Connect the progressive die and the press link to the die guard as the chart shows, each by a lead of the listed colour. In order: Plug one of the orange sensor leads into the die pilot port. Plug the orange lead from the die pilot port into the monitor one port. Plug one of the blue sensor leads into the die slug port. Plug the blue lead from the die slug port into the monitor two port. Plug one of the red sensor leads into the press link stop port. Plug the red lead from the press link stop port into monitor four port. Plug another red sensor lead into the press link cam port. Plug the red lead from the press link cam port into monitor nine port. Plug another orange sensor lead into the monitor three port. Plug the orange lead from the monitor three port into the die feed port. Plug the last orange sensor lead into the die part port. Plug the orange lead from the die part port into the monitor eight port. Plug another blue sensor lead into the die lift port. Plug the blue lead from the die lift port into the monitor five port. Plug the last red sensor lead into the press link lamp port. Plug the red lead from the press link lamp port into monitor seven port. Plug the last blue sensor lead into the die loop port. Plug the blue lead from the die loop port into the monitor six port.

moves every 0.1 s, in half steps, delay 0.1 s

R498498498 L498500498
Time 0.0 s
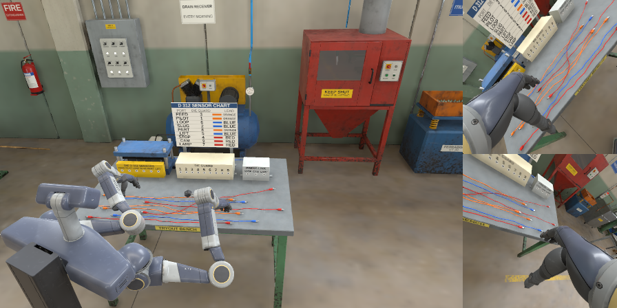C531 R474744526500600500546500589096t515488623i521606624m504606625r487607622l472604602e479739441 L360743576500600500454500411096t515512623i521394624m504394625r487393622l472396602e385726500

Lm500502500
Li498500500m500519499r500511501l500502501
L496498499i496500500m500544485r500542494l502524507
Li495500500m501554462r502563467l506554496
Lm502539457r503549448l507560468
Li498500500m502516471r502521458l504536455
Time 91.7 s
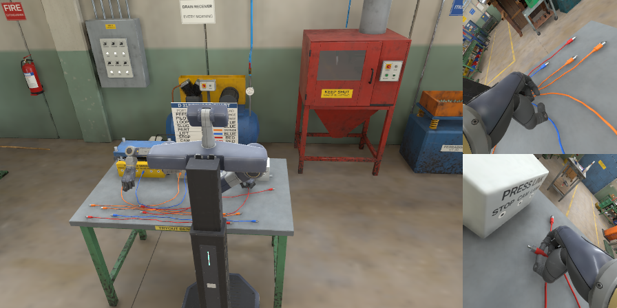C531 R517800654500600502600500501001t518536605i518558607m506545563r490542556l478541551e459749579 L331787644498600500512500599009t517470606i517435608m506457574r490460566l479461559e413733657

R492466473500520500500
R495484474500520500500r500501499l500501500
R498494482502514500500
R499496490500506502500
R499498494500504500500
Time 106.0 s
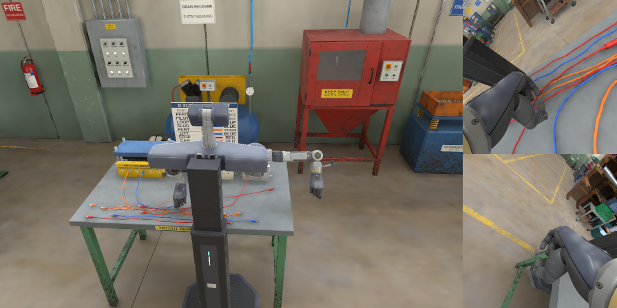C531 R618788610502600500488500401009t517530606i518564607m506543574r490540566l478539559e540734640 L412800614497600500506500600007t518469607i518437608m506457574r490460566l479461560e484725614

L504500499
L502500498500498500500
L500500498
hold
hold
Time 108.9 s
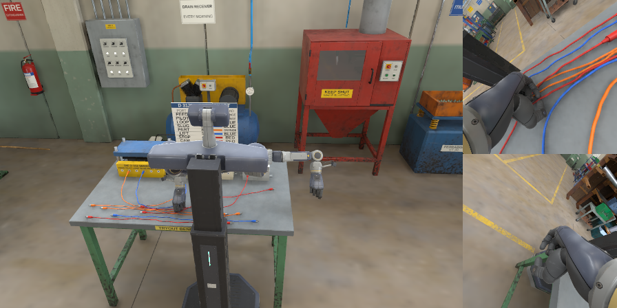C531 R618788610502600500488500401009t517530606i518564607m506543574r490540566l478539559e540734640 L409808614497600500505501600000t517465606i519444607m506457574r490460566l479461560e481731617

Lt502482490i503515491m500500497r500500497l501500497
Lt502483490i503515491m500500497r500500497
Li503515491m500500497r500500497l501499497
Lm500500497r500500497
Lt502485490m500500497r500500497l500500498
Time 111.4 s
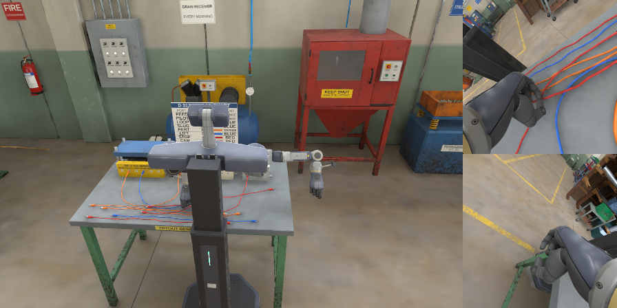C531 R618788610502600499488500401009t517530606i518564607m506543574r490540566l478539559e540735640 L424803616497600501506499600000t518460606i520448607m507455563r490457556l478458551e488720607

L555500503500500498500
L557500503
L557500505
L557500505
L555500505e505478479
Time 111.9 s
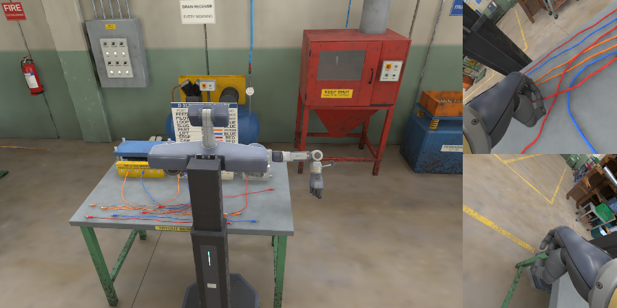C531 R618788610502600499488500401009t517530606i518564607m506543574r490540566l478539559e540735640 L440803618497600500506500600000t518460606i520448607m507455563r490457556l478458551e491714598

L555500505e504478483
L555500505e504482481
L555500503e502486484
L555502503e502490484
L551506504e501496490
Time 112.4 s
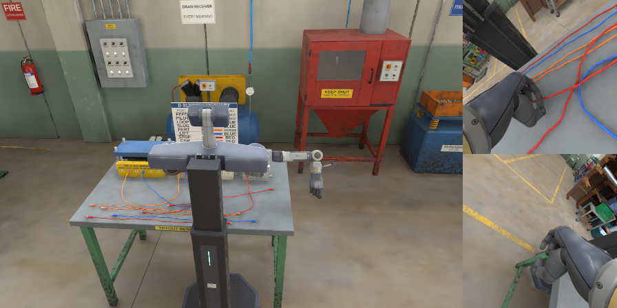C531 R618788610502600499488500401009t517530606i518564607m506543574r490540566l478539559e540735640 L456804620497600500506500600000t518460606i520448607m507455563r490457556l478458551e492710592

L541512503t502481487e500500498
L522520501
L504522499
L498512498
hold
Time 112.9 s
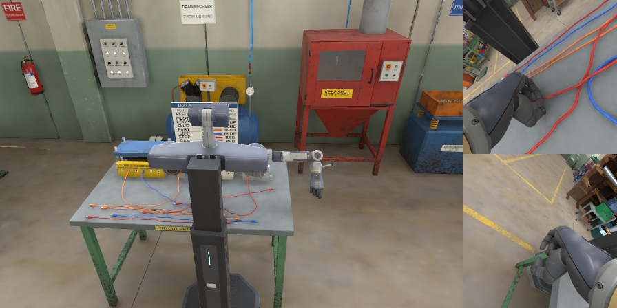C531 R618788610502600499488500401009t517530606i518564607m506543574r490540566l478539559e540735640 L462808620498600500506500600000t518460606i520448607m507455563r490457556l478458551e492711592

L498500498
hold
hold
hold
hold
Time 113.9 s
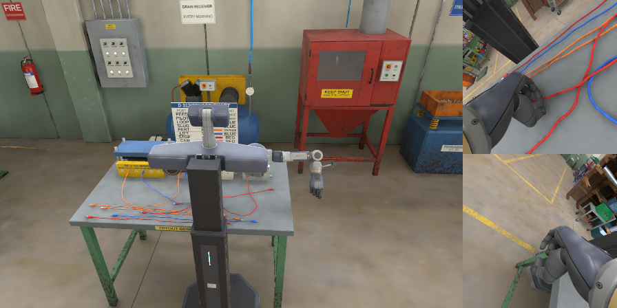C531 R618788610502600499488500401009t517530606i518564607m506543574r490540566l478539559e540735640 L462808620498600500506500600000t518460606i520448607m507455563r490457556l478458551e492711592

Lt502487491i502511492m500500502r500501502l501501501
Lt500499497i500499498m500501507r500504504l501501504
Lt499509501i498490500m500500508r500502508l500501505
Lt500511503i498488501r500501505l500501504
Lt500511503i498489502m500500505r500500503
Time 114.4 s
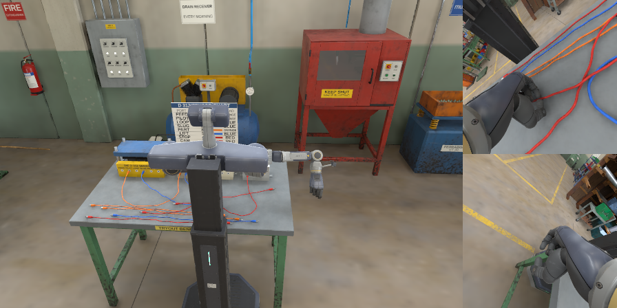C531 R618788610502600499488500401009t517530606i518564607m506543574r490540566l478539559e540735640 L462808620498600500506500600004t517467606i518439607m507456571r490460563l478460556e492711592

Lt500505501i499495501r500500502l500500502
Lt500503500i500499500r500500502l500500502
Lr500500502
Ll501501502
Lt500497499i500502499l501501501
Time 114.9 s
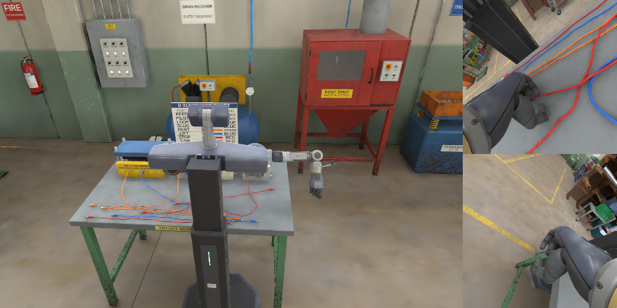C531 R618788610502600499488500401009t517530606i518564607m506543574r490540566l478539559e540735640 L462808620498600500506500600011t517471607i518435607m507456574r490460565l478460559e492711592

L498490498t501494498i501505498m500500497r500500497l501500498
L496478499t501493497i501506498
L488460500t500502501i500499502m499500501r500500501l500500501
L474448501500498500500i499497502r500500502l500500502e500494488
L442462505500496500500m500500502r500500502e499514506
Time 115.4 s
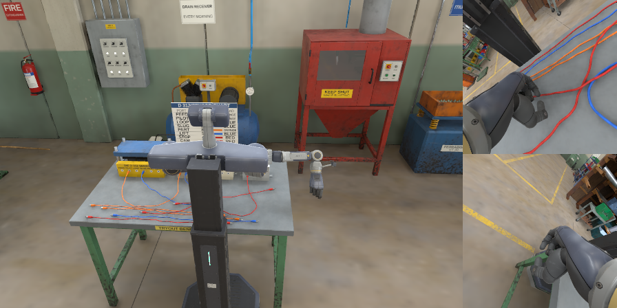C531 R618788610502600499488500401009t517530606i518564607m506543574r490540566l478539559e540735640 L459800621498600501505500600007t518469606i518437608m506456573r490460565l479461559e492708590

L414484509500496500500m500500501l500500501
L399498513500494500500
L397502513500494500500
L397504511500494502500e481534573
L398504509500496502500
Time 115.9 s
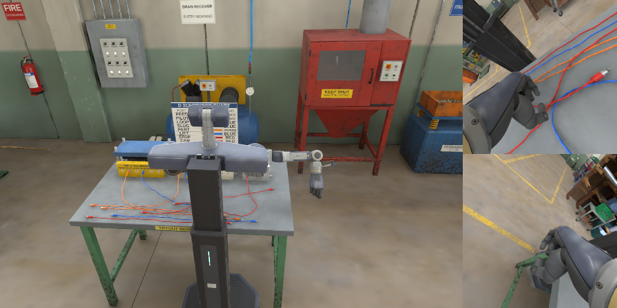C531 R618787610502600499488500401009t517530606i518564607m506543574r490540566l478539559e540735640 L433798624498600500500500600009t518470607i518436608m506456574r490460566l479461560e489717605

L408502508500496500500
L420502508500496500500
L444502505500496502500
L470502502
L486500500
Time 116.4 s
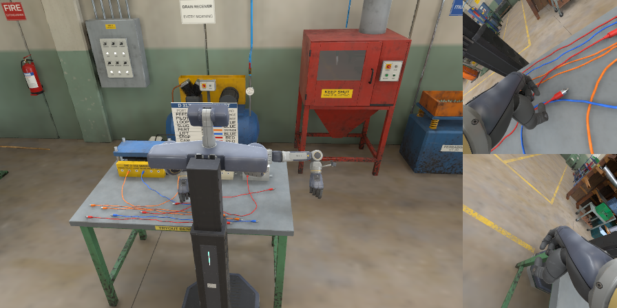C531 R617788610502600499488500401009t517530606i518564607m506543574r490540566l478539559e540735640 L415799626498600500496500600009t518470607i518436608m506456574r490460566l479461560e482725620

L492498499
L494500499
hold
hold
hold
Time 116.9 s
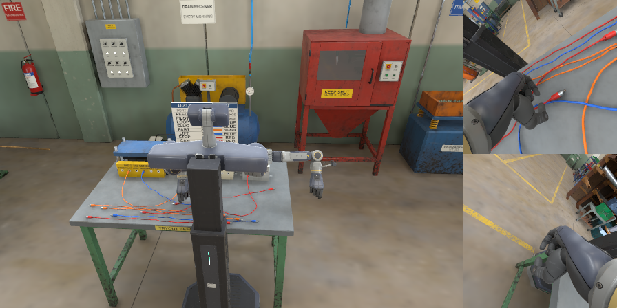C531 R618788610502600499488500401009t517530606i518564607m506543574r490540566l478539559e540735640 L414799626497600500496500600009t518470607i518436608m506456574r490460566l479461560e481725620

hold
hold
hold
hold
hold
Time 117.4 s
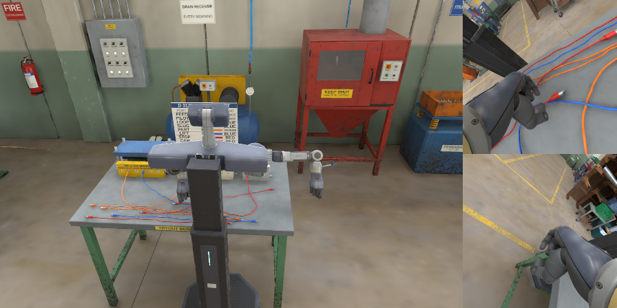C531 R618788610502600499488500401009t517530606i518564607m506543574r490540566l478539559e540735640 L414799626497600500496500600009t518470607i518436608m506456574r490460566l479461560e481725620

hold
hold
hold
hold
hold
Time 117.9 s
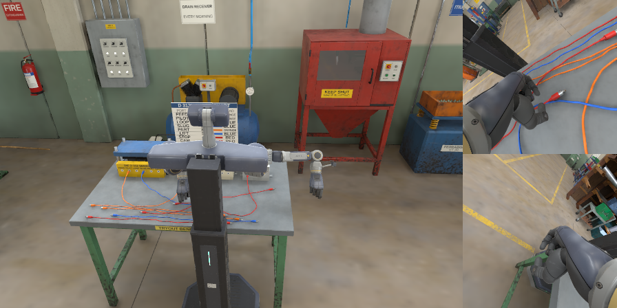C531 R618788610502600499488500401009t517530606i518564607m506543574r490540566l478539559e540735640 L414799626497600500496500600009t518470607i518436608m506456574r490460566l479461560e481725620

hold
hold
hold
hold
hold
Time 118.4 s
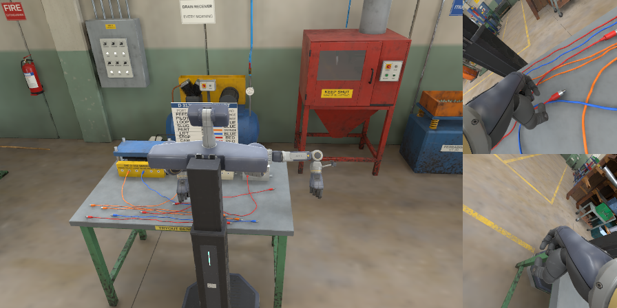C531 R618788610502600499488500401009t517530606i518564607m506543574r490540566l478539559e540735640 L414799626497600500496500600009t518470607i518436608m506456574r490460566l479461560e481725620

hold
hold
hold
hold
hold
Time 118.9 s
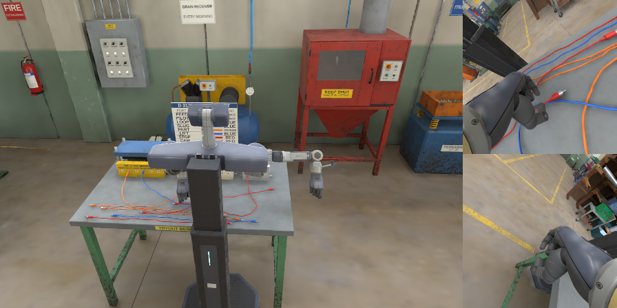C531 R618788610502600499488500401009t517530606i518564607m506543574r490540566l478539559e540735640 L414799626497600500496500600009t518470607i518436608m506456574r490460566l479461560e481725620

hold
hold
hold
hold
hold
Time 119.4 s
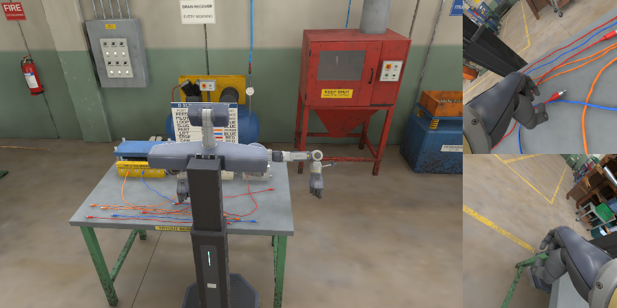C531 R618788610502600499488500401009t517530606i518564607m506543574r490540566l478539559e540735640 L414799626497600500496500600009t518470607i518436608m506456574r490460566l479461560e481725620

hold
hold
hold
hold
L488506498
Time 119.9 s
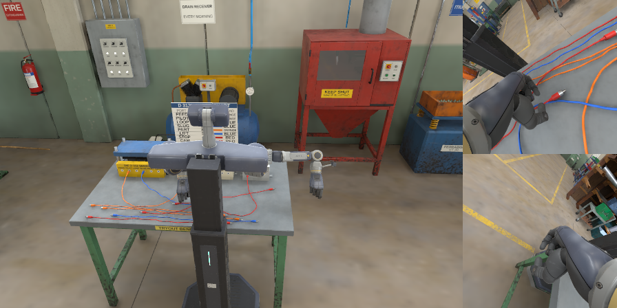C531 R618788610502600499488500401009t517530606i518564607m506543574r490540566l478539559e540735640 L414799626497600500496500600009t518470607i518436608m506456574r490460566l479461560e481725620

L475514495
L469524492500502498500e483518522
L470530490e482518520
L482526482500502500500
L493520479
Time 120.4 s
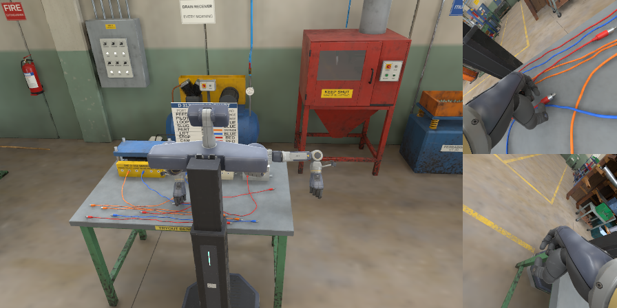C531 R617787610502600499488500401009t517530606i518564607m506543574r490540566l478539559e540735640 L408805624498600500498500600009t518470607i518436608m506456574r490460566l479461560e478730624

L497518480
L498516488
L499512494
Li501505500
hold
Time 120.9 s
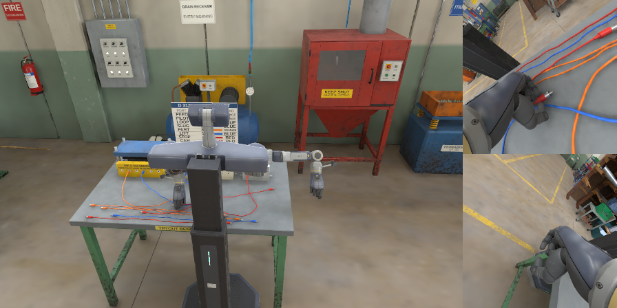C531 R618788610502600499488500401009t517530606i518564607m506543574r490540566l478539559e540735640 L408808622497600501498499600008t518470605i518436608m506456574r490460566l479461560e478732623

Li500505500
Li500505500
Li500505500
Li501505500
Lt500497500i501503498l500500499
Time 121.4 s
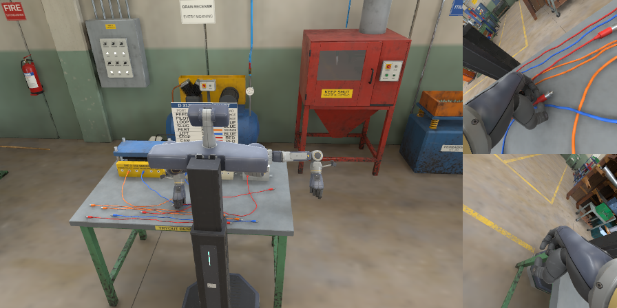C531 R618788610502600499488500401009t517530606i518564607m506543574r490540566l478539559e540735640 L408808622497600500498499600005t518470605i519444608m506456574r490460566l479461560e478732623

Lt501489497i502510494m500500497r500499498l500500498
Lt501482493i503516489r500500497l501500497
Lt502482492i504518488m500500497r500500497
Lm500500497r500500497l501499497
Lt502483492i504519488m500500497r500500497
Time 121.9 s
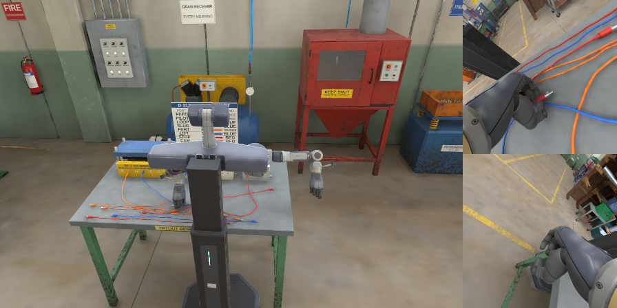C531 R618788610502600499488500401009t517530606i518564607m506543574r490540566l478539559e540735640 L408808622497600500498500600001t518466604i519444607m506456570r490460562l479460556e478732623

Lm500500497r500500497l500500498
Lt502483491m500500497r500500497l500500498
hold
R502498498 L499502496t502482491m500500497r500499498l500499498
R510498497 L499492494
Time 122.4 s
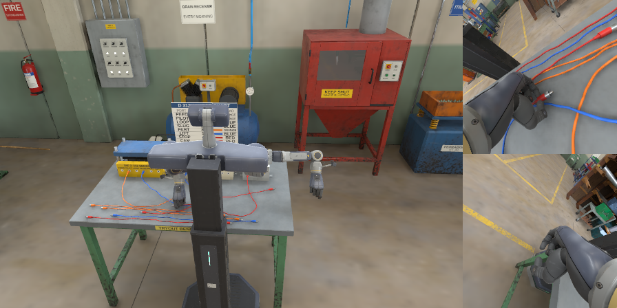C531 R618788610502600499488500401009t517530606i518564607m506543574r490540566l478539559e541735640 L408808622497600500498500600000t518465605i519444608m506456566r490460558l479460553e478732623

R524496495 L499472496
R537498493 L500444502500504500500t502481489i504520486m500499498r499499499l500499499
R540500495 L507442509500514500500
R530498494 L512462517500524500500
R516498496 L513480525500532500500i504520486r500499499l500500499e520484467
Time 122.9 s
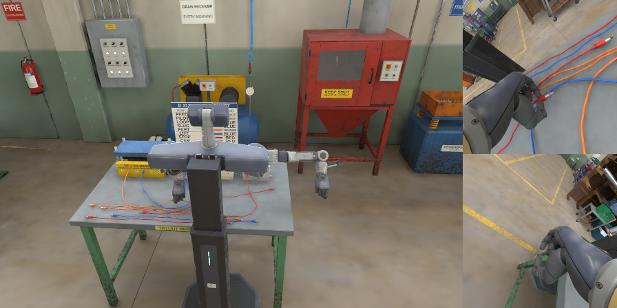C531 R626788609502600499488500401009t517530606i518564607m506543574r490540566l478539559e548734638 L409797623497600500505500600001t517465606i519444608m506455563r490458557l478458552e481727620

L513492527500534500500
L513498527500536500500
L515498524500536500500
L517498524500534500500
L515498524500534500500
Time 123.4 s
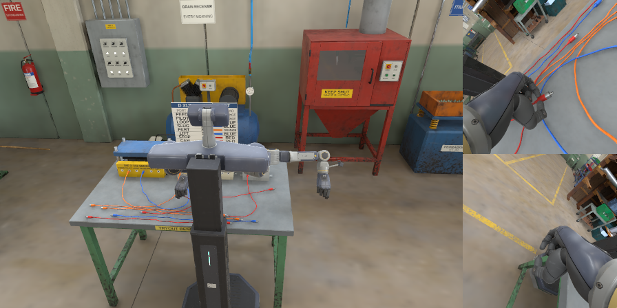C531 R628788609502600499488500401009t517530606i518564607m506543574r490540566l478539559e550733637 L414795630498600501538500593001t517465606i519444608m506455563r490458556l478458551e486726610

L513498525500536500500e510498468
L515498524502536500500
L515498526502534500500
L515498526500534500500
L515498524500536500500
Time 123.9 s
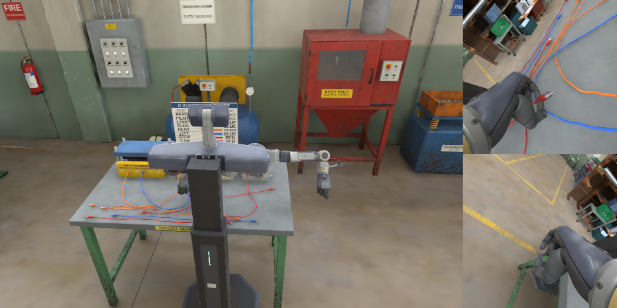C531 R628788609502600499488500401009t517530606i518564607m506543574r490540566l478539559e550733637 L419795638498600502567500575001t517465606i519444608m506455563r490458556l478458551e488726600

L515498524500534500500
L515498524502534500500e503500473
L515498524502536500500e503498473
L515498524500536500500e501502476
L513498527500534500500e499506480
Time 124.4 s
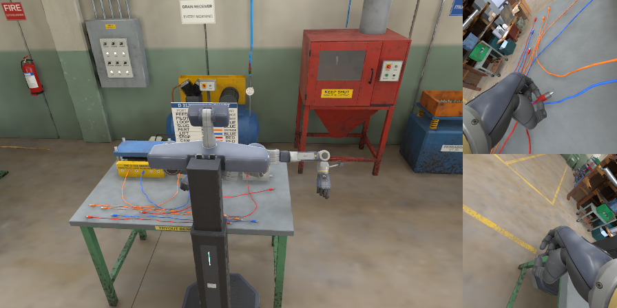C531 R628788609502600499488500401009t517530606i518564607m506543574r490540566l478539559e550733637 L424794646499600502589500545001t517465606i519444608m506455563r490458556l478458551e489727591

L513498527502534500500e499506478
L515498524502534500500e499504478
L515498524500536500500e499504480
L515498524500536500500e498506482
L515498524502532500500e498504484
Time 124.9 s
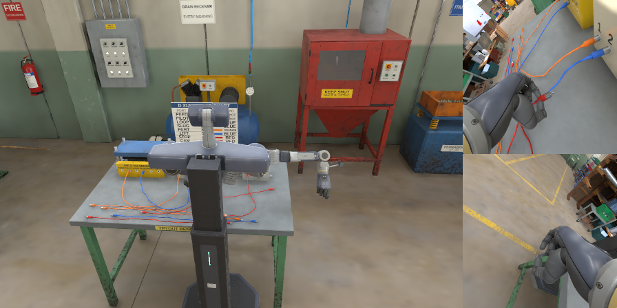C531 R628788609502600499488500401009t517530606i518564607m506543574r490540566l478539559e550733637 L429794654500600503599500512001t517465606i519444608m506455563r490458556l478458551e489728585

L511498521502528500500
L508498515502522500500
L503498508500514500500
L500500502500506500500
L500500500
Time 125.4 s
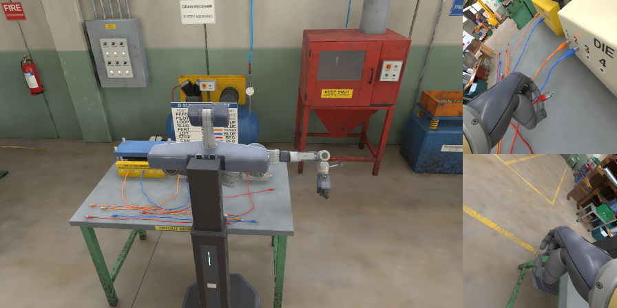C531 R628788609502600499488500401009t517530606i518564607m506543574r490540566l478539559e550733637 L431793658500600503600500495001t517465606i519444608m506455563r490458556l478458551e489729582

L500500500500502500500
hold
hold
hold
L499500520
L502500546500498500500
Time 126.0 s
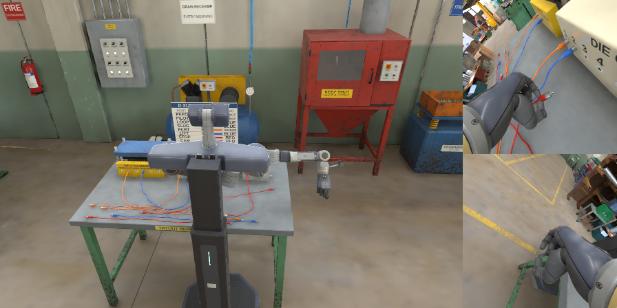C531 R628788609502600500488500401009t517530606i518564607m506543574r490540566l478539559e550733637 L432793658500600503600500494001t517465606i519444608m506455563r490458556l478458551e489729584

L505504568e497502571
L506508580500498500500e494502577
L507508570e490506564
L504508550e490506546
L502504532
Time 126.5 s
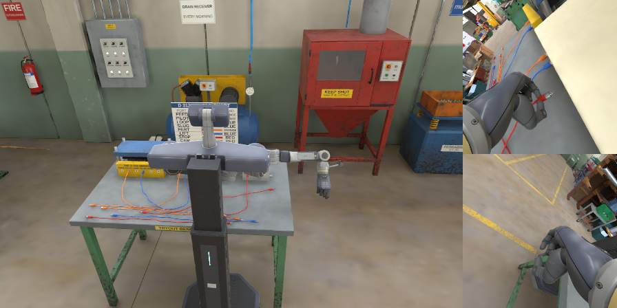C531 R628788609502600499488500401009t517530606i518564607m506543574r490540566l478539559e550733637 L434795677500600503600501495001t517465606i519444608m506455563r490458556l478458551e487730601

L501500520
L500500516
R498498498 L500500514
L500498512
L502498514
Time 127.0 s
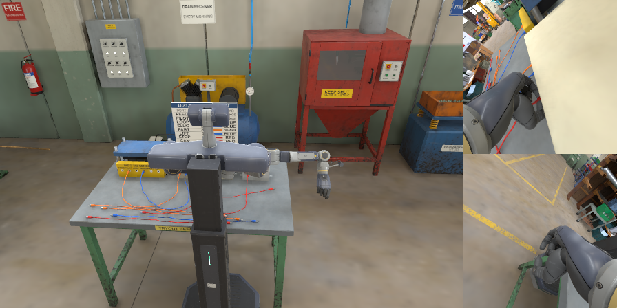C531 R628788609502600500488500401009t517530606i518564607m506543574r490540566l478539559e550733637 L434796682500600503600501495001t517465606i519444608m506455563r490458556l478458551e486731605

L502498516
L504498518
L505500520
L505500522
L506498517
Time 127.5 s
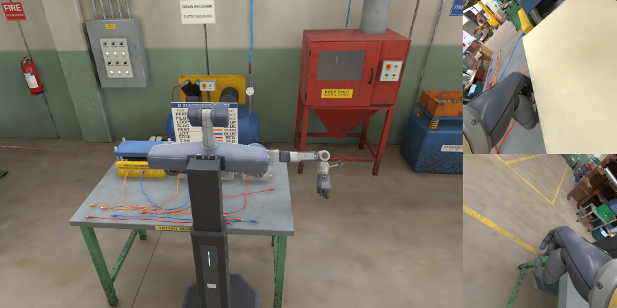C531 R627787609502600500489500401009t517530606i518564607m506543574r490540566l478539559e550733637 L434796685500600503600501496001t515465605i518444609m506455563r490458556l478458551e484731608

L506498513
hold
hold
L500500502
L495500493500500500500t504486493i503516490
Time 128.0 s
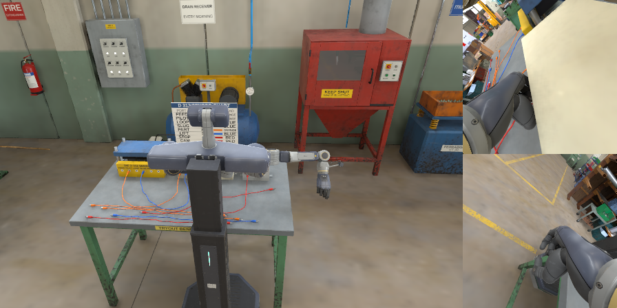C531 R627787609502600500488500401009t517530606i518564607m506543574r490540566l478539559e550733637 L434796685500600503600500496001t515465605i518444609m506455563r490458556l478458551e485731608

L495500491t501495498i501506497e503494496
Lt499501500i500499500
Lt498502500i499498500
Lt499504501i500497500
Lt499502500
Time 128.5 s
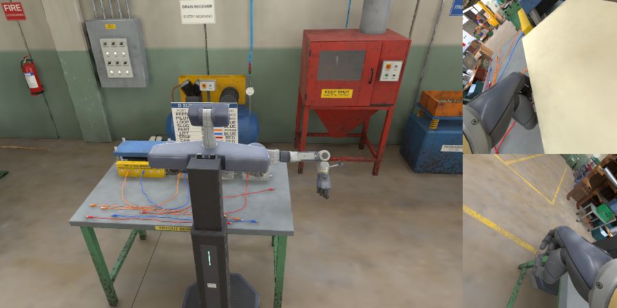C531 R628788609502600499488500401009t517530606i518564607m506543574r490540566l478539559e550733637 L434796684499600503600501496005t515468606i518441609m506455563r490458556l478458551e485731607

Lt500501499
hold
L500498498
L499488494
L494476487500498500500t501502501i499496499m500501504r500502502l500501501
L485462476500494500500t502501501m500502507r500502506l501502505
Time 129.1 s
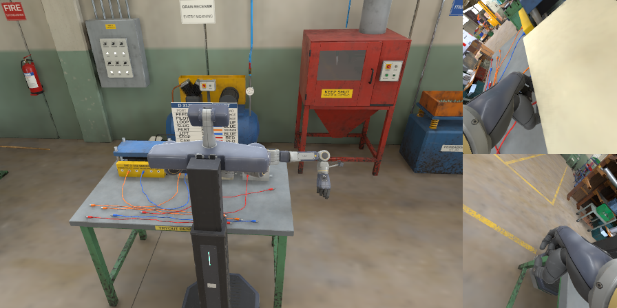C531 R628788609502600499488500401009t517530606i518564607m506543574r490540566l478539559e550733637 L434795684499600503600501496007t515469605i518439609m506455563r490458556l478458551e485730607

L473454463500488500500m500502507l500501504
L453466452500476500500m500500506l500501503e506480499
L437484448500468500500t501500500m500499504r500500502l501502503e500488512
L429496447500464500500m500499503r500500502e495498521
L429498447500464500500r500500502l501501502e493502523
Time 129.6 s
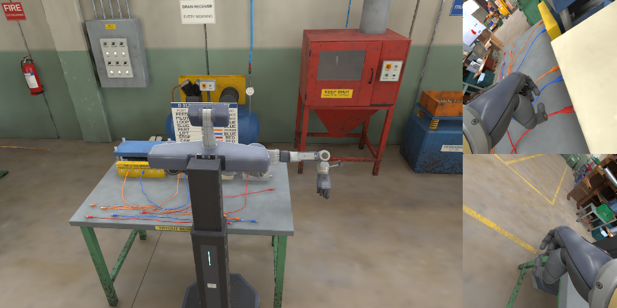C531 R628788609502600500488500401009t517530606i518564607m506543574r490540566l478539559e550733637 L423786672499600503599501517009t517470606i517435608m506457573r490460563l479462557e487726606

L431498446500464500500r500500502e491502527
L430502444500462500500m500500501r500500502l500499501e488502534
L430506444500462500500i500501499r500500502
R496498499 L431506446500464500500l500499501
R488498504500498500500 L430508444500464500500
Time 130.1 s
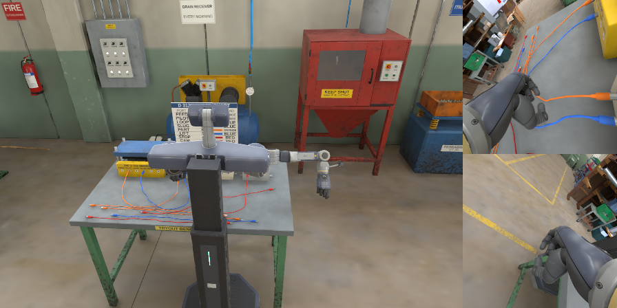C531 R628788609502600500488500401009t517530606i518564607m506543574r490540566l478539559e550733637 L404787657498600503586500551009t517470606i518436608m506457574r490460566l479461559e483727615

R475498509500496500500e475498511 L430510444500464500500l500500501e472508552
R454500522500494500500 L431512446500464500500e465506557
R434500533500492500500 L431512446500464500500e457510560
R418500539500490500500 L429512447500464500500e451514561
R409500544500488500500 L428512445500464500500e443516562
